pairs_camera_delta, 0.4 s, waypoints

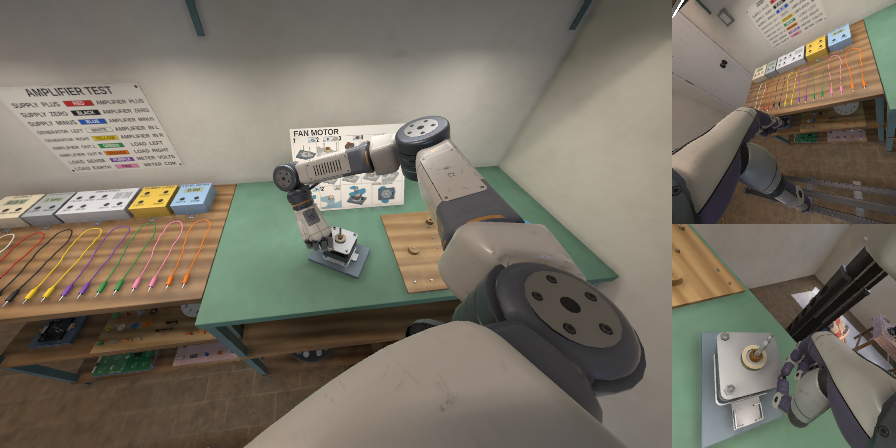R -34 64 667, 10 66 75, 48 63 -61, 0, tips 18 35 106, 19 56 108, 6 44 69, -9 40 61, -21 39 55. L -518 190 130, 0 69 73, 59 59 -55, 96, tips 15 12 123, 21 -106 124, 4 -106 125, -13 -107 122, -28 -104 102. Base. Camera 611, 0 -69 -73

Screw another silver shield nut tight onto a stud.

R: position x=-1 y=-1 z=+3 rotation rx=+5.3 ry=+36.4 rz=+41.6 thumb thumb_x=+1 thumb_y=+9 thumb_z=-4 index index_x=+2 index_y=-8 index_z=-5 middle middle_x=+0 middle_y=+0 middle_z=-4 ring ring_x=-1 ring_y=+1 ring_z=-3 little little_x=+0 little_y=+2 little_z=-3 | L: position x=+0 y=+0 z=+0 | base forward=+0 left=+0 turn_left=+0.0
